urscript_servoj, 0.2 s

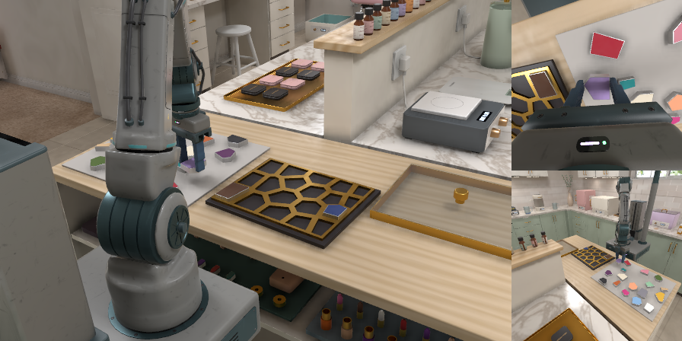R joints -16 18 19 122 -8 41 50, 403 219 59, 0 0 -100, 16 99 0, 49. Torso joints 478. Camera -381 -544 609, 71 53 -47, 57 -82 -5
servoj([-0.2794, 0.3108, 0.3308, 2.1267, -0.1472, 0.7218, 0.8680])
rq_move(142)
set_torso([0.478])

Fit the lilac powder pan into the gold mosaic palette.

servoj([-0.1291, 0.2590, 0.3830, 2.2102, -0.1448, 0.6933, 0.4687])
rq_move(165)
